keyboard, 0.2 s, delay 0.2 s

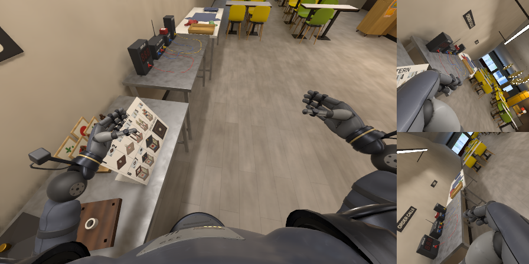R 349 274 328, -82 2 57, 56 8 82, 96, tips 15 -12 123, 21 106 124, 4 106 125, -13 107 122, -28 104 102. L -238 324 296, 79 -5 62, 62 -4 -79, 96, tips 15 12 123, 21 -106 124, 4 -106 125, -13 -107 122, -28 -104 102. Base. Head -7 53. Camera 762, 0 79 61, 100 0 0

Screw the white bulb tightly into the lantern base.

B 58 -1 -1.5
